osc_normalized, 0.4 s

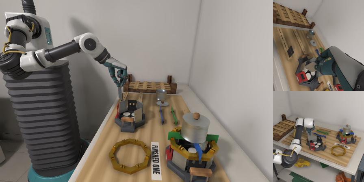R 504 -475 194, 10 -1 -99, 95 31 9, 0, tips 15 42 124, 22 54 125, 7 53 126, -10 42 56, -22 42 51. Base. Camera 454 -1105 391, 20 92 -35, 98 -20 1

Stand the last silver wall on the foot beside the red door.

[-0.053, -0.295, -0.214, -0.021, -0.002, 0.227, 1.00, 0.000, 0.000, 0.000, 0.000, 0.000, 0.000, 0.000, 0.000, 0.000, 0.000, 0.000, 0.000, 0.000, 0.000, 0.000, 0.000, 0.000, 0.000]
